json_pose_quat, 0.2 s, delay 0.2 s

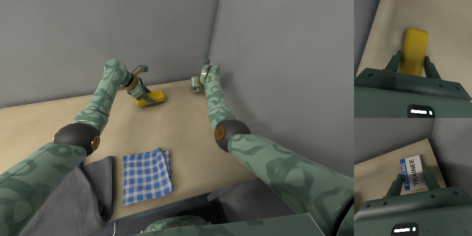R 758 -185 834, 65 2 -76, 4 -100 0, 54. L 678 76 848, 20 -49 -85, -97 -24 -9, 56. Base. Head -6 52. Camera 161 -7 1317, 62 -6 -79, -10 -100 0
{"right": {"position": [0.758, -0.185, 0.834], "rotation": [0.005, -0.939, -0.018, -0.344], "gripper": 0.054}, "left": {"position": [0.678, 0.076, 0.848], "rotation": [0.135, 0.750, -0.601, 0.241], "gripper": 0.056}, "base": [0.000, 0.000, 0.000], "head": [-0.100, 0.902]}

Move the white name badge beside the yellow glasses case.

{"right": {"position": [0.739, -0.184, 0.858], "rotation": [0.005, -0.939, -0.017, -0.344], "gripper": 0.049}, "left": {"position": [0.664, 0.074, 0.879], "rotation": [0.136, 0.750, -0.601, 0.241], "gripper": 0.050}}
